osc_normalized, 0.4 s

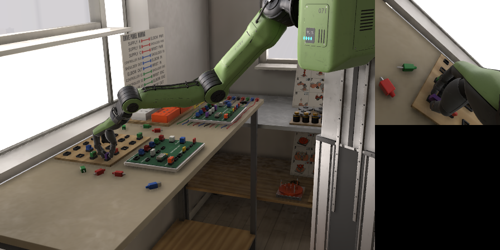R 531 -516 32, -8 -6 -100, 55 -83 1, 10, tips 15 33 124, 24 58 126, 6 59 125, -10 40 66. Base. Camera 1061 755 545, -54 -79 -30, -82 57 -4

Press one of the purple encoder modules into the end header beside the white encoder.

[0.003, -0.001, 0.050, 0.000, 0.000, 0.000, 1.00, 0.000, 0.015, 0.000, -0.001, -0.020, -0.006, 0.000, -0.018, 0.001, 0.000, 0.000, 0.000, 0.000, 0.000, 0.000]
